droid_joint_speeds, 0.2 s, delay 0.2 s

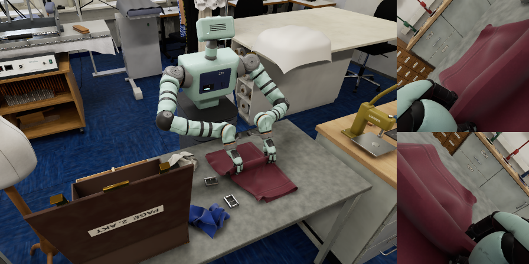R joints 76 44 -82 103 60 -84 111, 535 -83 38, 1 0 -100, 100 1 1, 3, tips 13 33 103, 18 49 104, 2 49 104. L joints 48 32 -45 103 51 -102 91, 536 97 38, 1 0 -100, -100 -1 -1, 3, tips 14 -35 102, 19 -50 104, 4 -50 104. Torso joints 233. Base. Camera 1268 -574 935, -74 30 -61, 39 92 -2

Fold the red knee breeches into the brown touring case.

[0.19, 0.12, 0.12, 0.15, 0.34, -0.17, -0.02, 1.00, 0.000, 0.000, 0.000, 0.000, -0.005, 0.000, 0.003, -0.005, 0.000, 0.16, 0.00, 0.19, 0.13, 0.41, -0.44, 0.14, 1.00, 0.000, 0.000, 0.000, 0.000, 0.000, 0.000, 0.000, 0.000, 0.000, 0.000, 0.000, 0.000, 0.00]
